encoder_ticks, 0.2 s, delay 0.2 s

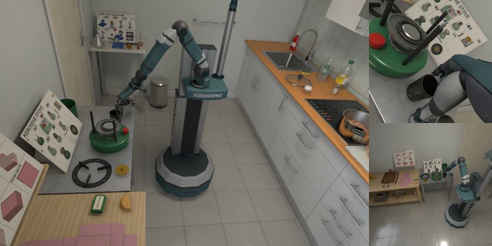R joints 74 28 117 -2 -5, 219 -514 144, -5 -2 -100, 34 -94 0, 63, tips 15 -6 124, 15 100 126, 7 43 75. Torso joints 706. Base. Camera 1567 -424 1070, -77 18 -61, 15 98 10
2891,2364,3383,2022,1992,63,15,-6,124,15,100,126,7,43,75,706,0,0,2048

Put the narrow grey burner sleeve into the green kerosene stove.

2925,2437,3241,2091,2046,62,15,-6,124,15,99,126,7,44,74,706,0,0,2048
